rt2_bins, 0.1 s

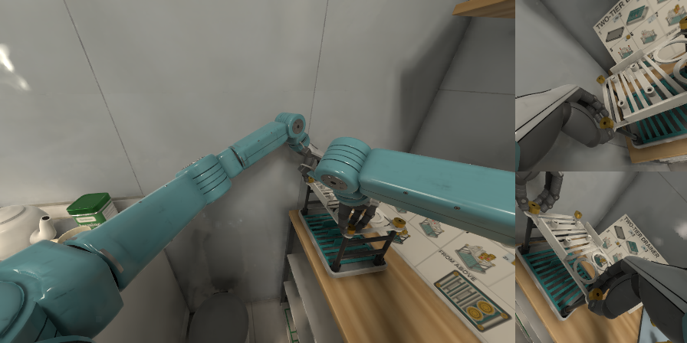R 558 29 189, 0 0 -100, 84 -53 0, 21, tips 15 28 124, 24 64 126, 6 64 126. L 729 183 189, 0 0 -100, -87 49 0, 21, tips 16 -28 124, 24 -64 125, 6 -64 126. Base. Head 34 29. Camera 186 50 508, 73 48 -49, 55 -83 0

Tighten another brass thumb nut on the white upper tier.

0 128 128 128 128 128 156 170 128 126 128 128 131 128 128 131 128 128 128 128 128 128 156 173 128 129 128 128 126 128 128 126 128 128 128 128 128 128
